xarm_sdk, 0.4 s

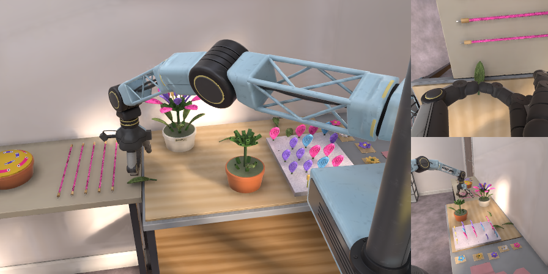R 734 629 59, 0 0 -100, 100 -8 0, 0, tips 0 -13 158, 30 115 164, 0 7 160, -30 115 164. Camera -433 467 864, 86 -6 -51, -9 -100 -3
arm.set_servo_cartesian([734.2, 628.9, 58.7, 180.0, 0.0, 85.6])
arm.set_gripper_position(0)
arm.move_thumb(0.0, -12.8, 157.6)
arm.move_index(30.3, 115.4, 164.4)
arm.move_middle(0.0, 7.3, 160.3)
arm.move_ring(-30.3, 115.4, 164.4)

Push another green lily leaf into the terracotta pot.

arm.set_servo_cartesian([737.4, 626.1, 52.9, 178.1, -2.3, 86.6])
arm.set_gripper_position(155)
arm.move_thumb(0.0, -29.1, 158.7)
arm.move_index(30.3, 123.9, 157.5)
arm.move_middle(0.0, 26.0, 160.2)
arm.move_ring(-30.3, 123.9, 157.6)
